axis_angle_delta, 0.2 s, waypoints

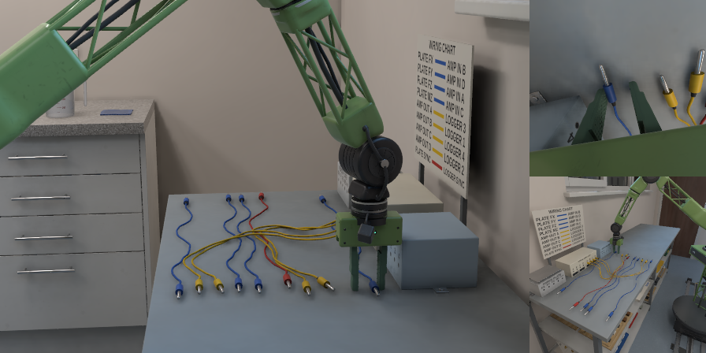R 825 -241 3, 0 0 -100, -84 55 0, 37. Base. Camera -197 -1272 538, 59 77 -22, 79 -61 -1

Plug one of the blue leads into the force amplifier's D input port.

position: 0.0 0.0 -0.3; gripper: 2.2
